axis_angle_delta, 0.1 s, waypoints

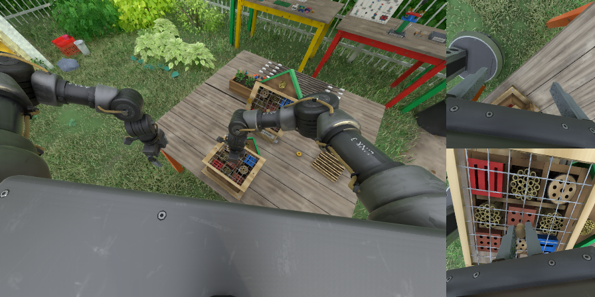R 445 -10 131, 0 0 -100, 99 -16 0, 17. L 390 325 231, 0 -1 -100, 100 7 0, 110. Base. Camera 115 8 847, 48 6 -88, 12 -99 0

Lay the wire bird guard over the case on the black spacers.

right position: -0.1 0.0 0.0; rotation: 0.56 0.17 -0.81 0.5; gripper: 0.8
left position: 0.0 0.0 0.0; rotation: 0.49 0.20 0.85 0.8
base: 0.0 0.0 0.0
